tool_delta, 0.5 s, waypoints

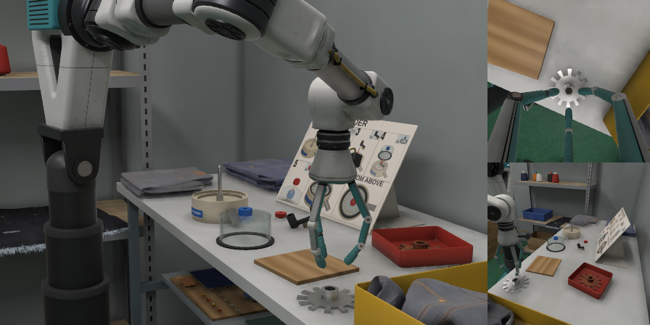R 160 384 1176, 0 100 0, 37 0 -93, 46, tips 0 -29 200, 25 15 200, -26 15 200. Base. Camera 467, 0 17 98, 100 0 0

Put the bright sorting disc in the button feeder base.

R500502561500500500500t500502500i498499500m502499500 B500500500
